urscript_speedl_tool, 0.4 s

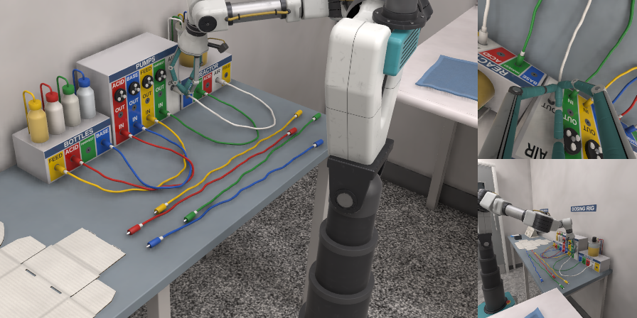R -128 920 1738, -19 97 16, -57 3 -82, 0, tips 0 -5 199, 10 1 198, 4 1 196. Base. Camera 1795, 2 55 83, 100 -3 0

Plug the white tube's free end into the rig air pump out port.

speedl(in_tool([0.018, 0.025, -0.005, 0.00, 0.00, 0.00]), a=5)
rq_move(171)
set_thumb([0.000, 0.000, 0.000])
set_index([0.000, 0.000, 0.000])
set_middle([0.000, 0.000, 0.000])
set_base([0.000, 0.000, 0.000])
